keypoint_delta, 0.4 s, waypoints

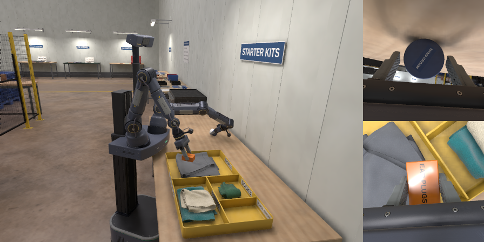R 57 613 1237, 43 89 -16, -36 0 -93, 49. L 332 736 2004, -45 61 65, -77 10 -63, 79. Base. Camera 1594, 1 30 95, 100 -2 0

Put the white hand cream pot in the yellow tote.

R500500500498500495502500506 L493509509501501501501500501 B500500500
